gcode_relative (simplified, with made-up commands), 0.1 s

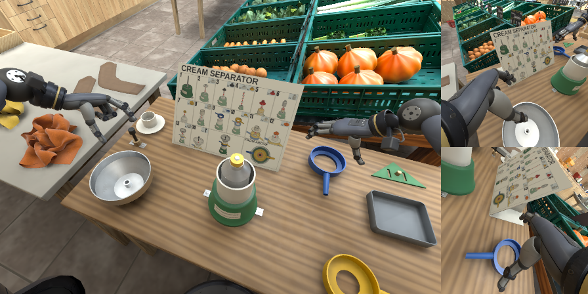R 573 -271 905, -1 1 -100, 53 85 0, 96, tips 15 -33 109, 21 127 110, 4 127 111, -12 127 108, -30 122 88. L 491 361 991, -25 -53 -81, -90 44 -1, 84, tips 15 3 124, 24 -97 125, 6 -96 125, -10 -40 66, -21 -40 59. Base. Head 9 50. Camera 126 11 1406, 63 10 -77, 15 -99 0

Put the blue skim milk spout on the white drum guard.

T1 G91 G1 X9.3 Y-6.4 Z-13.3 A0.0 B0.1 C0.6 S95.6
